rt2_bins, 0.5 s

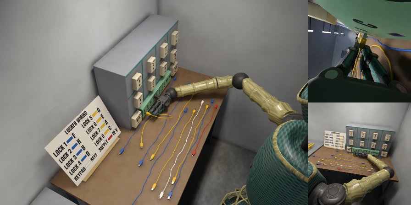R 857 -128 66, 7 100 -1, 0 -1 -100, 14. Base. Camera 294 818 1265, 36 -61 -71, -86 -51 0

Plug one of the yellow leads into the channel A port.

0 118 126 118 133 127 131 255 128 128 128
